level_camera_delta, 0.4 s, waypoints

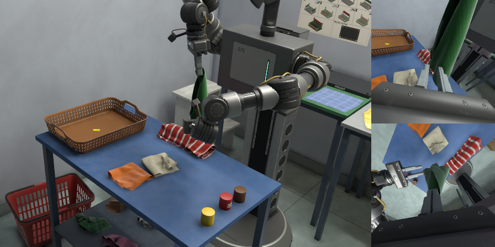R 85 536 1427, 16 98 -7, -19 10 98, 2. L 83 710 1353, -10 38 92, 99 0 11, 20. Base. Camera 947, 3 47 88, 100 -7 0

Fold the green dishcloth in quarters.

R501500499500500500498 L493504537500501500500 B500500500
